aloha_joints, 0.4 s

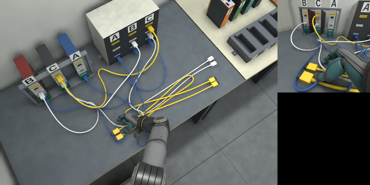R joints 52 14 3 128 68 57 -78, 384 -123 12, 7 64 -76, 99 -11 0, 23, tips 13 14 105, 13 64 105, 5 36 62. Torso joints 443. Base. Camera 90 -28 1127, 32 -21 -92, -55 -84 0
[0.911, 0.242, 0.047, 2.226, 1.181, 1.001, -1.361, 0.29, 0.013, 0.014, 0.105, 0.013, 0.064, 0.105, 0.005, 0.036, 0.062, 0.443, 0.000, 0.000, 0.000]

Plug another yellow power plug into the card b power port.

[0.920, 0.226, 0.040, 2.244, 1.174, 1.011, -1.368, 0.36, 0.013, 0.010, 0.105, 0.013, 0.067, 0.105, 0.005, 0.036, 0.063, 0.443, 0.000, 0.000, 0.000]
